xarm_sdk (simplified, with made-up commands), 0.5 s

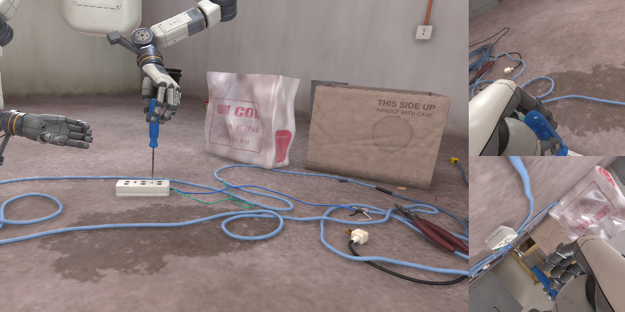R 391 -26 122, 74 67 3, -64 72 -28, 50, tips 15 14 124, 21 79 125, 4 79 125, -12 80 122, -27 82 109. L 432 162 195, 24 -17 -96, -78 -62 -8, 11, tips 13 -33 123, 21 -57 126, 4 -61 125, -13 -52 122, -28 -55 109. Camera 1246 157 329, -93 25 -26, 24 97 7
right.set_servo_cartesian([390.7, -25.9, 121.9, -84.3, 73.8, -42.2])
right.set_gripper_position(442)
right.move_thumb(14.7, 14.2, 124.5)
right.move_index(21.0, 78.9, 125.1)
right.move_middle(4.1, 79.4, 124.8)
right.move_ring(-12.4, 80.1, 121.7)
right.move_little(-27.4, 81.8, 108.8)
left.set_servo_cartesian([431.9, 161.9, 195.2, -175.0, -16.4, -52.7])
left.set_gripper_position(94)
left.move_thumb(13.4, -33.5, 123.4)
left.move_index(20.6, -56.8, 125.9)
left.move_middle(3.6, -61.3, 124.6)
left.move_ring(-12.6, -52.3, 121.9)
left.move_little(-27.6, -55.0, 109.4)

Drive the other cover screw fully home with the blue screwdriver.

right.set_servo_cartesian([390.8, -25.6, 122.2, -83.9, 73.8, -41.9])
right.move_thumb(14.8, 14.0, 124.7)
right.move_index(21.0, 79.1, 125.1)
right.move_middle(4.1, 79.6, 124.8)
right.move_ring(-12.4, 79.9, 121.7)
left.set_servo_cartesian([431.9, 163.4, 193.6, -174.5, -16.2, 6.5])
left.set_gripper_position(4)
left.move_thumb(19.1, -62.5, 111.1)
left.move_index(19.5, -41.5, 119.1)
left.move_middle(5.0, -44.4, 115.4)
left.move_ring(-12.6, -52.0, 121.9)
left.move_little(-27.9, -55.8, 109.4)
